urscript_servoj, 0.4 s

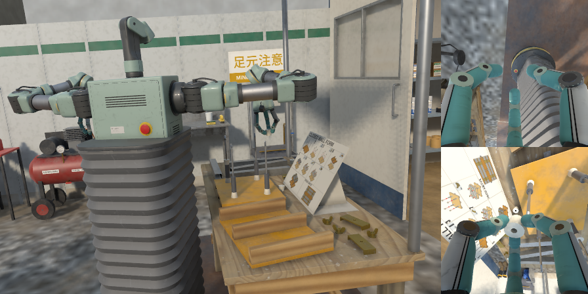R joints 100 88 -87 133 -137 127 117, 320 -443 293, 10 -16 -98, 48 87 -9, 22, tips 0 -17 146, 16 10 146, -18 10 146. L joints 101 81 -85 120 -127 129 -41, 351 422 314, 0 0 -100, 82 -57 0, 41, tips 0 28 146, 25 -14 147, -25 -14 147. Torso joints 429. Base. Camera -1116 -547 537, 95 21 -21, 20 -98 -7
servoj([1.7527, 1.5409, -1.5256, 2.3261, -2.3843, 2.2105, 2.0505]) # right
rq_move(216) # right
set_thumb([0.000, -0.017, 0.146]) # right
set_index([0.016, 0.010, 0.146]) # right
set_middle([-0.018, 0.010, 0.146]) # right
servoj([1.7582, 1.4221, -1.4839, 2.1024, -2.2105, 2.2461, -0.7083]) # left
rq_move(182) # left
set_thumb([0.000, 0.028, 0.146]) # left
set_index([0.025, -0.014, 0.147]) # left
set_middle([-0.025, -0.014, 0.147]) # left
set_torso([0.429])
set_base([0.000, 0.000, 0.0000])

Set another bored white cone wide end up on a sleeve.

servoj([1.7279, 1.4739, -1.5271, 2.3194, -2.3655, 2.1680, 2.1138]) # right
rq_move(242) # right
set_thumb([0.000, -0.009, 0.143]) # right
set_index([0.008, 0.004, 0.142]) # right
set_middle([-0.007, 0.005, 0.141]) # right
servoj([1.7589, 1.4242, -1.4831, 2.1044, -2.2097, 2.2464, -0.7083]) # left
